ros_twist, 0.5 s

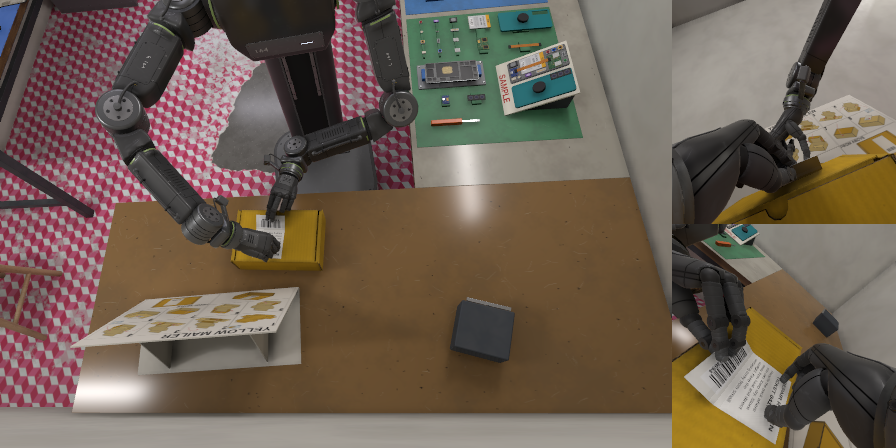R 591 -120 91, -3 0 -100, 26 96 0, 21, tips 13 16 104, 12 62 106, 6 37 63, -8 34 56, -18 33 50. L 509 -105 96, 76 -45 -47, -54 -3 -84, 0, tips 12 -33 104, 19 -41 105, 6 -43 105, -9 -36 47, -18 -35 43. Base. Camera 969 120 1089, -38 -6 -92, 11 99 -11

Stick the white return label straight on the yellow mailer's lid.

right_twist: {linear: {x: -0.002, y: 0.000, z: -0.005}, angular: {x: 0.00, y: 0.00, z: 0.00}}
right_gripper: {position: 0.021}
right_thumb: {thumb_x: -0.002, thumb_y: 0.000, thumb_z: 0.000}
right_index: {index_x: 0.000, index_y: 0.000, index_z: 0.000}
right_middle: {middle_x: 0.000, middle_y: 0.000, middle_z: 0.000}
right_ring: {ring_x: 0.000, ring_y: 0.000, ring_z: 0.000}
right_little: {little_x: 0.000, little_y: 0.000, little_z: 0.000}
left_twist: {linear: {x: 0.000, y: 0.000, z: 0.000}, angular: {x: 0.00, y: 0.00, z: 0.00}}
left_gripper: {position: 0.003}
left_thumb: {thumb_x: -0.003, thumb_y: 0.026, thumb_z: 0.007}
left_index: {index_x: 0.003, index_y: -0.022, index_z: 0.006}
left_middle: {middle_x: 0.002, middle_y: -0.016, middle_z: 0.004}
left_ring: {ring_x: 0.000, ring_y: 0.000, ring_z: 0.000}
left_little: {little_x: 0.000, little_y: 0.000, little_z: 0.000}
cmd_vel: {linear: {x: 0.000, y: 0.000}, angular: {z: 0.000}}
